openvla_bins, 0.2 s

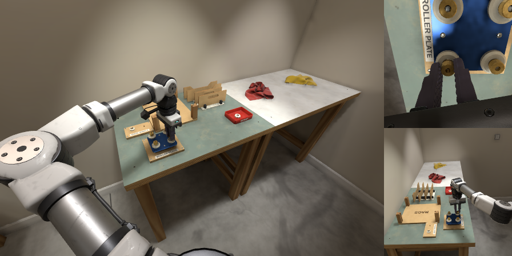R -91 32 648, 0 77 63, -64 -49 60, 17. Base. Camera 510, 0 -78 -63

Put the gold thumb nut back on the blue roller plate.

128 129 129 128 128 128 0 128 128 128
